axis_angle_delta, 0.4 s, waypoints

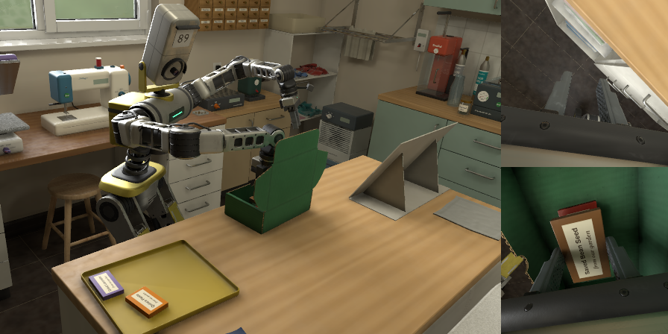R 503 -136 62, 0 0 -100, 91 -42 0, 55. L 488 316 171, 34 2 -94, 5 -100 0, 34. Base. Camera 831 -1465 756, -26 88 -40, 95 31 8

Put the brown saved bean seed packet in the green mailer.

right position: 0.0 0.0 -2.9; rotation: 0.31 -0.94 0.13 0.2; gripper: 4.4
left position: 0.0 0.0 0.0
base: 0.0 0.0 0.0
